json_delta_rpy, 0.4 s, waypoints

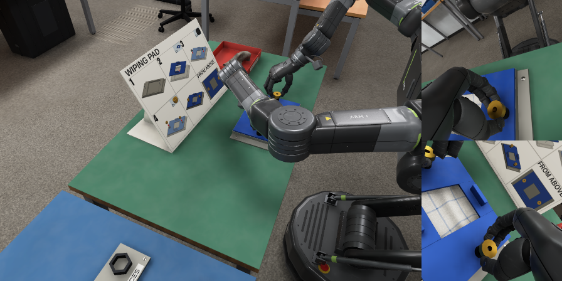R 456 -104 54, -1 0 -100, 89 45 -1, 21, tips 15 29 124, 24 66 125, 6 64 124, -10 43 56, -22 41 51. L 457 99 54, 0 -1 -100, 89 46 0, 20, tips 15 -26 124, 24 -63 125, 6 -60 125, -10 -43 56, -22 -42 51. Base. Camera 316 836 720, 28 -65 -71, -91 -41 0

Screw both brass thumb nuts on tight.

{"right": {"position": {"x": 1.0, "y": 2.2, "z": 0.0}, "rotation": {"roll": -0.3, "pitch": -0.5, "yaw": -48.9}, "grip": 0.06, "thumb": {"thumb_x": 4.8, "thumb_y": 15.2, "thumb_z": -4.2}, "index": {"index_x": -1.1, "index_y": -7.2, "index_z": -1.9}, "middle": {"middle_x": -0.1, "middle_y": -3.5, "middle_z": -1.3}, "ring": {"ring_x": -0.3, "ring_y": -0.6, "ring_z": 0.3}, "little": {"little_x": 0.3, "little_y": 0.0, "little_z": -0.1}}, "left": {"position": {"x": -2.8, "y": 1.3, "z": -1.1}, "rotation": {"roll": 0.5, "pitch": 0.0, "yaw": -49.1}, "grip": 0.06, "thumb": {"thumb_x": 1.6, "thumb_y": -17.3, "thumb_z": -5.0}, "index": {"index_x": -0.6, "index_y": 8.8, "index_z": -2.8}, "middle": {"middle_x": -0.1, "middle_y": 5.2, "middle_z": -2.1}, "ring": {"ring_x": 0.7, "ring_y": 0.5, "ring_z": -0.2}, "little": {"little_x": 0.6, "little_y": 0.4, "little_z": 0.8}}}
